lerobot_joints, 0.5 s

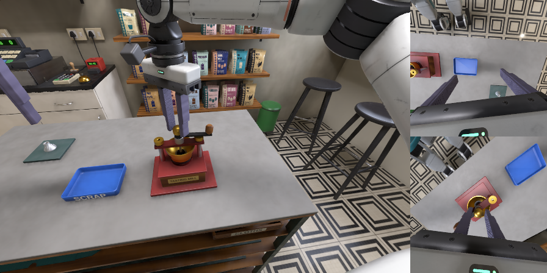R joints 122 17 -108 76 121 -90 110, 500 -81 185, 0 0 -100, 83 55 0, 37. L joints 130 32 -115 64 -60 103 -152, 530 271 264, 0 0 -100, 0 100 0, 128. Torso joints 313. Base. Camera 151 -30 434, 73 -27 -63, -35 -94 0
{"right_j1.pos": 121.7, "right_j2.pos": 16.9, "right_j3.pos": -108.3, "right_j4.pos": 75.7, "right_j5.pos": 121.3, "right_j6.pos": -90.5, "right_j7.pos": 110.4, "right_grip.pos": 29, "left_j1.pos": 129.5, "left_j2.pos": 32.1, "left_j3.pos": -114.5, "left_j4.pos": 63.5, "left_j5.pos": -59.8, "left_j6.pos": 103.2, "left_j7.pos": -152.1, "left_grip.pos": 100, "t1.pos": 313.1, "forward.pos": 0.0, "left.pos": 0.0, "turn_left.pos": 0.0}

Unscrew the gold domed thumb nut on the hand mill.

{"right_j1.pos": 124.3, "right_j2.pos": 16.1, "right_j3.pos": -112.4, "right_j4.pos": 75.6, "right_j5.pos": 124.7, "right_j6.pos": -88.4, "right_j7.pos": 138.5, "right_grip.pos": 0, "left_j1.pos": 129.6, "left_j2.pos": 32.0, "left_j3.pos": -114.5, "left_j4.pos": 63.5, "left_j5.pos": -59.8, "left_j6.pos": 103.3, "left_j7.pos": -152.2, "left_grip.pos": 100, "t1.pos": 312.6, "forward.pos": -0.1, "left.pos": 0.0, "turn_left.pos": 0.0}
